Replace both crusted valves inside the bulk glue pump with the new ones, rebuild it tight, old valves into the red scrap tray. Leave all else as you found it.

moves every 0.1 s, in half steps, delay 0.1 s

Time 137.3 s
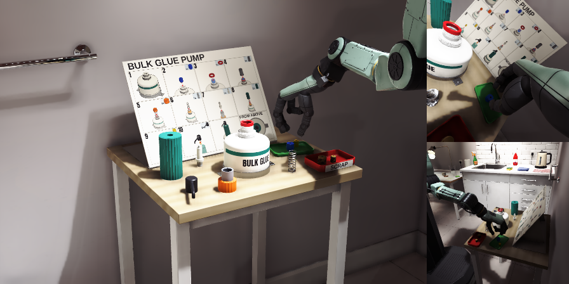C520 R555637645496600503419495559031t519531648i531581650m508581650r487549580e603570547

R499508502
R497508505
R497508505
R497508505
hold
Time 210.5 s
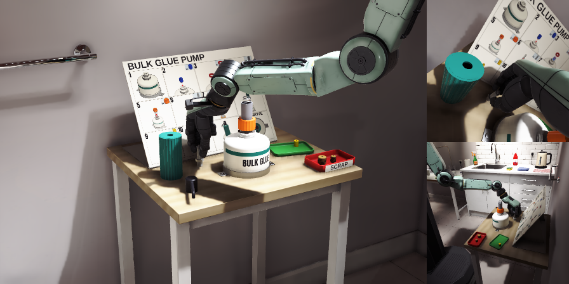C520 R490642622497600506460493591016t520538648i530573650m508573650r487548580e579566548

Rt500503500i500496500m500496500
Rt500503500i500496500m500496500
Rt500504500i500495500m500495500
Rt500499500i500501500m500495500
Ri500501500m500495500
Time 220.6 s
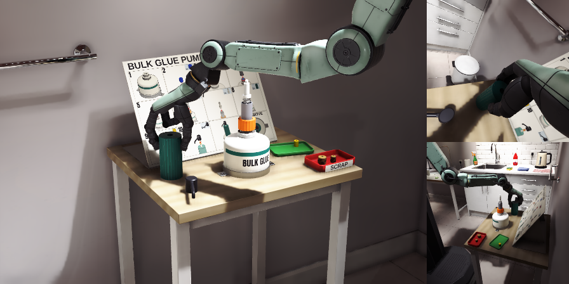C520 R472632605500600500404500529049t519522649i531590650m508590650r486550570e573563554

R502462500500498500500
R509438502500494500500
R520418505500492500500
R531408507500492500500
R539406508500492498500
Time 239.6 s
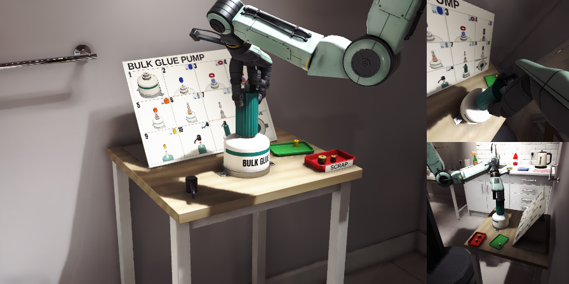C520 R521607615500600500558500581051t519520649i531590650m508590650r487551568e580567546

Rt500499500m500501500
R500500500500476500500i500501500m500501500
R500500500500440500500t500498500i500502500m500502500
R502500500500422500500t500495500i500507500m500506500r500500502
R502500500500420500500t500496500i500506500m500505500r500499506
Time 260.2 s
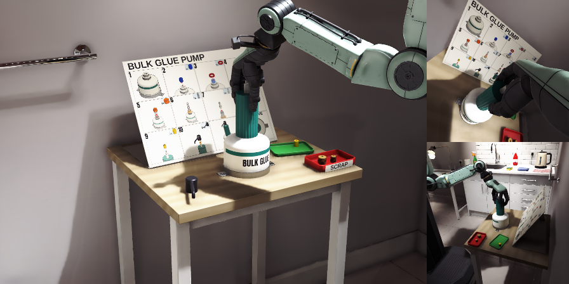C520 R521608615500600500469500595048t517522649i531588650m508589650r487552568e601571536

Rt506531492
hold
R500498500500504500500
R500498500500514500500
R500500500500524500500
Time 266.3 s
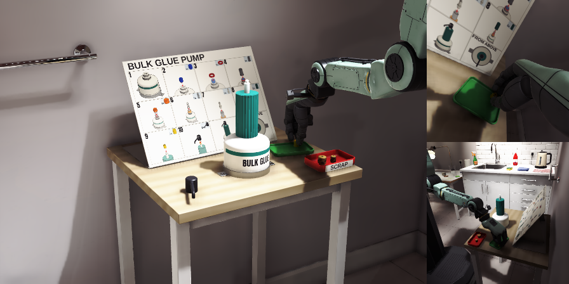C520 R559647655498600507474493596013t519540649i530572650m508572650r487548580e602570546

Rt500504500i500494500m500494500
Rt500502500i500494500m500494500
R500502500t500502499i500498499m500498499
Rt501507497i499498498m500498497r500500498
Rt501512496i499496498m500496497r500500496
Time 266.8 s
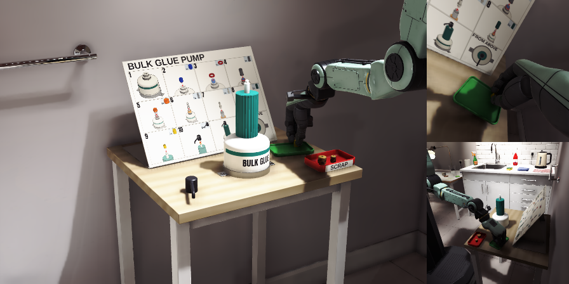C520 R560648655498600507474493596005t519542649i531567651m508566651r487548580e602570546

Rt501512496i499495498
Rt501510497i499494498r500500496
Rr500500497
Rr500500497
Rr500500497
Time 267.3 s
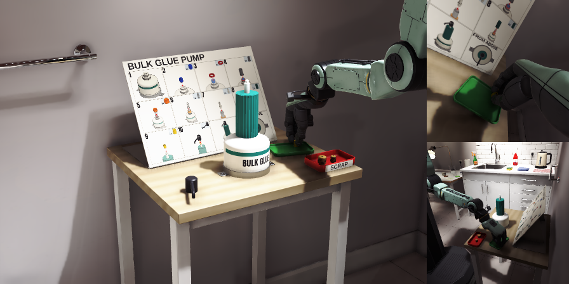C520 R560648655498600507474493596003t519544648i531567650m508566650r487548574e602570546

R500496500
R500480500500498500500r500501497
R500460500500496500500
R495434497500494500500r500501497
R489412490500492500500
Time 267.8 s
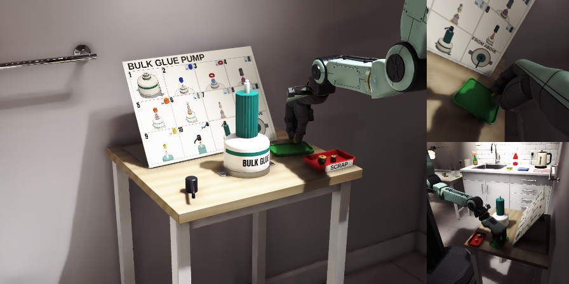C520 R560645655498600507473493596003t519544648i531567650m508566650r487549570e602570544

R480402480500490500500r499501498
R474402472498488500500
R464404464498488500500r500502499
R458408457498488499500
R452414450498488499500
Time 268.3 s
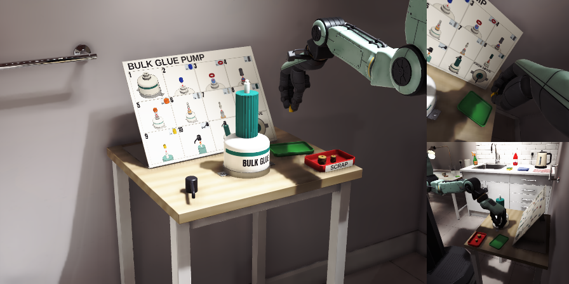C520 R553617649497600507464492593003t519544648i531567650m508566650r486551567e603571540

R447420447498488500500
R444426442498488500500
R441430439498488500500
R438436435498488500500
R433442432498488500500
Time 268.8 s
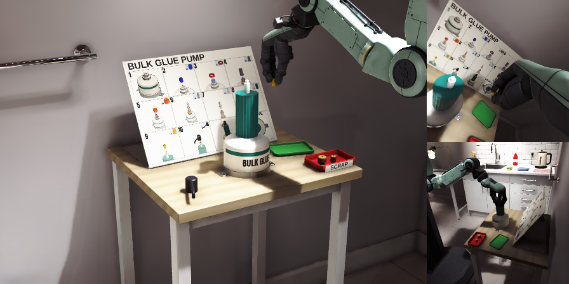C520 R541597635497600507455493589003t519544648i531567650m508566650r487552567e603571538

R433456432498488500500
R436470436498488500500
R453490452498492500500
R472508472498494500500
R489510488
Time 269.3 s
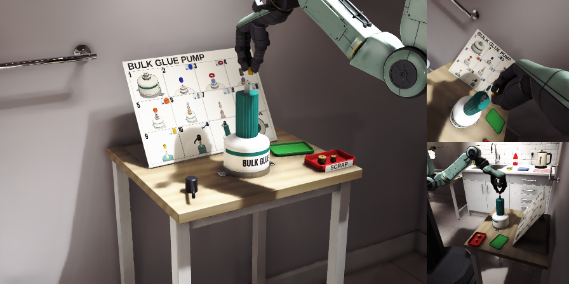C520 R523585617497600506445493583003t519544648i531567650m508566650r487552567e600571538

R497504497
hold
hold
hold
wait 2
R498508500
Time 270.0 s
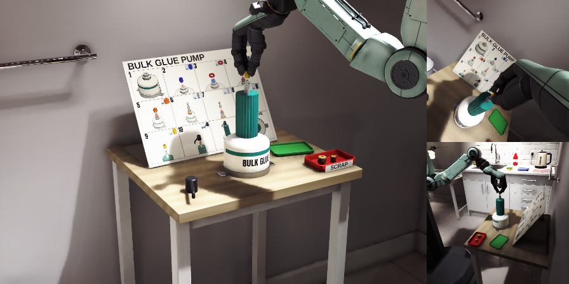C520 R521586615496600505444494583003t519544648i531567650m508566650r487552567e600571538

R498516500
R500516500
R500512500502500501500
R500506500
R500502500
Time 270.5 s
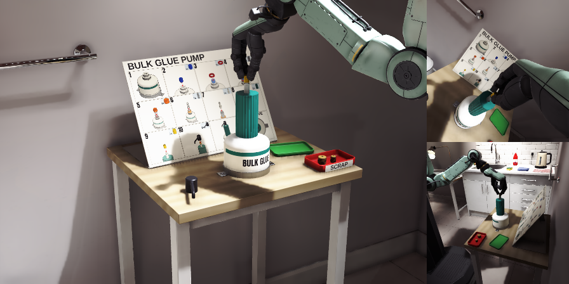C520 R521590615496600506444493583003t519544648i531567650m508566650r487552567e601571536

hold
hold
Rt501507498i499495498m500496498
R500500500500498500500t500502499i500498499m500499499
Rt500499500i500501500m500501500
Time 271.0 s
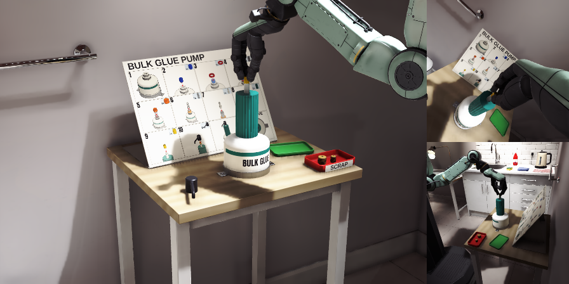C520 R521590615496600506444493582003t519544648i531567650m508566650r487552567e601571536

hold
Ri500501500m500501500
Rt500499500i500501500m500501500
R500498500t500497500i500503500m500503500
R500492500t500492500i500508500m500510500r500498504
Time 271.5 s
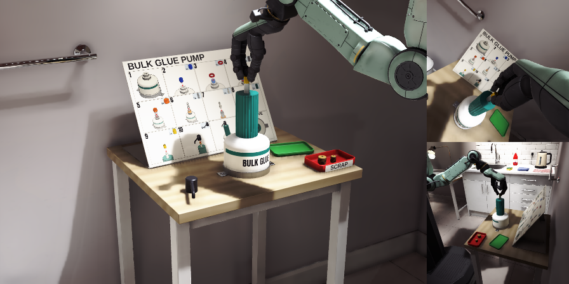C520 R521590615496600506443493582007t519543648i531569650m508568650r487552567e601571536

R500482500t500498500i499502500m500504500r500497507
R492472494500496500500t500497500i499503500m500504500r500497508
R483470484498492499500t500495500i500504500m500504500r500499507
R467494469498490499500t500491500i500508500m500508500r500500505
R452526457498486499500t500489500i500510500m500510500r500500503
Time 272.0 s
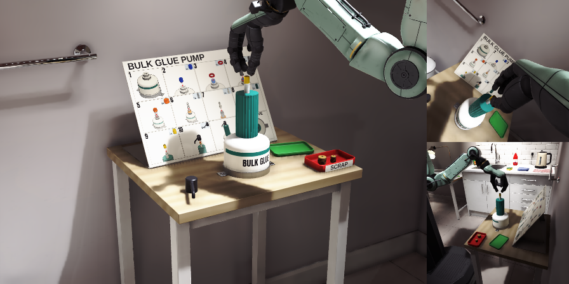C520 R519584613496600506441493580020t519536648i531575650m508576650r487548576e599571538

R444552450498484499500t500493500m500507500r500500502
R443568448498482499500t500498500
R446578450498482499500
R449580453498482499500
R451582455498482499500
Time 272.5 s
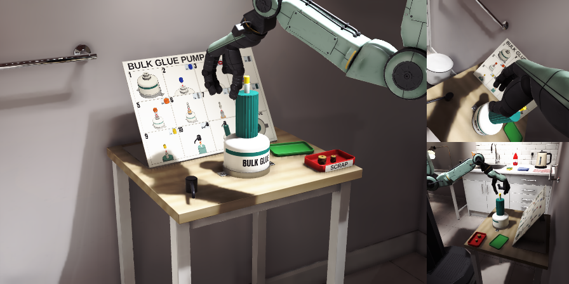C520 R505599600498600503429496570039t519527648i531585650m508585650r487549579e599571536

R453584454498482500500
R454586456498482500500
R454588458498482499500
R460586463498482499500
R465582468498482500500
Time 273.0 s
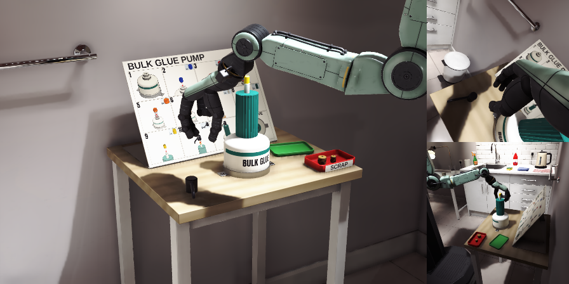C520 R491622588500600501418499557039t519527648i531585650m508586650r487549579e596571536

R476566477499486502500
R487544489499492502500
R497524495
hold
hold
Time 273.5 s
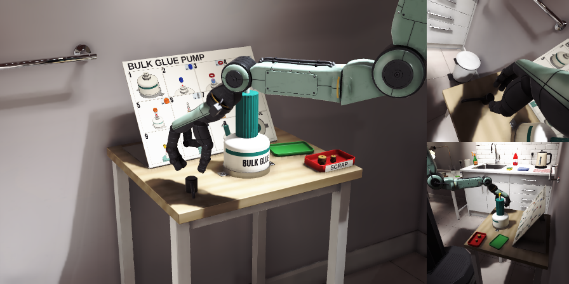C520 R485638582500600500412500548039t519527648i531585650m508586650r487549579e592570537

hold
hold
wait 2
R500524500
R502546500t500501500i500498500m500498500
R502548500t500504500i500495500m500495500
